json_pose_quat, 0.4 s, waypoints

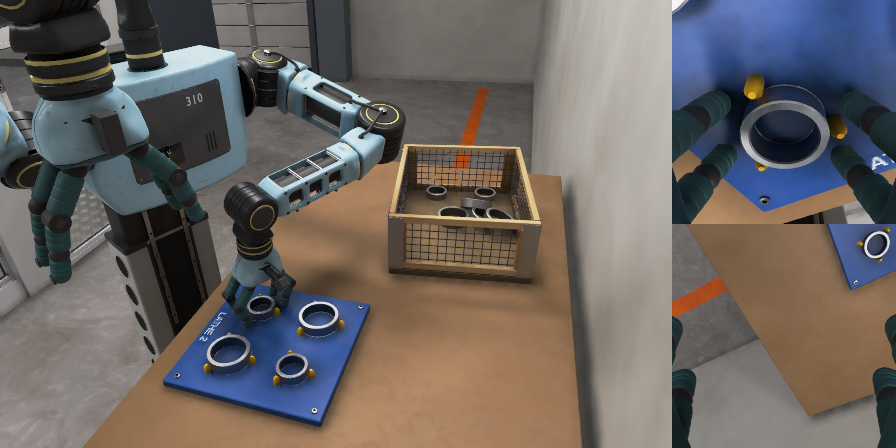R 492 -256 395, 0 0 -100, 0 100 0, 112, tips 19 -66 131, 19 66 131, -19 66 131, -19 -66 131. L 298 -6 30, -12 2 -99, -10 -100 -1, 61, tips 19 39 130, 19 -38 131, -19 -38 131, -19 38 131. Base. Camera 926 -385 633, -63 58 -52, 70 71 -6
{"right": {"position": [0.492, -0.256, 0.395], "rotation": [0.001, 0.000, -1.000, 0.000], "gripper": 0.112, "thumb": [0.019, -0.066, 0.131], "index": [0.019, 0.066, 0.131], "middle": [-0.019, 0.066, 0.131], "ring": [-0.019, -0.066, 0.131]}, "left": {"position": [0.298, -0.006, 0.030], "rotation": [0.006, -0.997, 0.048, 0.061], "gripper": 0.061, "thumb": [0.019, 0.039, 0.130], "index": [0.019, -0.038, 0.131], "middle": [-0.019, -0.038, 0.131], "ring": [-0.019, 0.038, 0.131]}, "base": [0.000, 0.000, 0.000]}

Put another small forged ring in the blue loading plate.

{"left": {"position": [0.299, -0.007, 0.039], "rotation": [0.005, -0.997, 0.048, 0.062], "gripper": 0.053, "thumb": [0.018, 0.032, 0.130], "index": [0.019, -0.027, 0.130], "middle": [-0.019, -0.024, 0.130], "ring": [-0.019, 0.025, 0.130]}}
